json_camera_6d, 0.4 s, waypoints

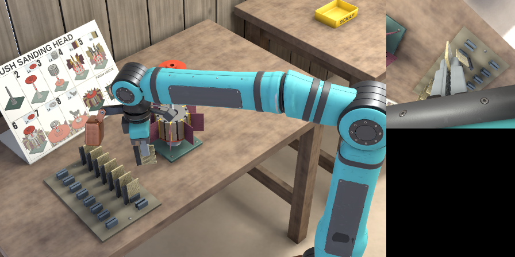R -127 57 1544, 9 73 68, 4 68 -74, 3. Camera 2025, -3 -76 -65
{"arm": {"position": [-0.127, 0.057, 1.544], "rotation": [0.995, -0.090, -0.032, 0.038, 0.676, -0.736], "gripper": 0.003}}

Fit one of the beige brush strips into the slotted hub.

{"arm": {"position": [-0.069, -0.053, 1.609], "rotation": [0.536, 0.412, -0.737, -0.818, 0.471, -0.331], "gripper": 0.000}}
